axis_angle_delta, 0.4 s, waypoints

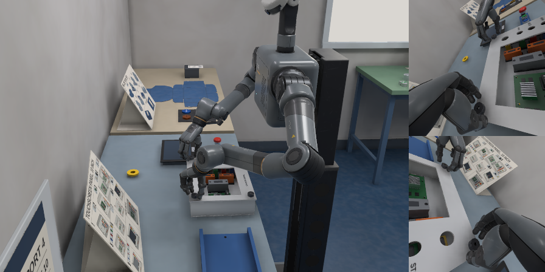R 384 -156 96, 1 -1 -100, 78 63 0, 36, tips 17 21 123, 26 73 124, 6 73 125, -13 40 66. L 384 151 97, -3 1 -100, -61 79 2, 37, tips 17 -20 123, 26 -73 125, 6 -73 125, -13 -40 67. Base. Camera 451 1497 928, -7 -91 -41, -100 7 1

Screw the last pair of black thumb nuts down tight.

right position: 0.2 -0.2 -0.1; rotation: -0.01 0.00 1.00 42.8; gripper: 3.4; thumb: 0.0 0.2 0.0; index: 0.0 0.0 0.0; middle: 0.0 -0.2 0.0; ring: 0.0 0.0 0.0
left position: 0.1 0.1 0.0; rotation: 0.01 -0.02 1.00 44.2; gripper: 3.4; thumb: 0.0 -0.2 0.0; index: 0.0 0.3 0.0; middle: 0.0 0.2 0.0; ring: 0.0 0.0 0.0
base: 0.0 0.0 0.0
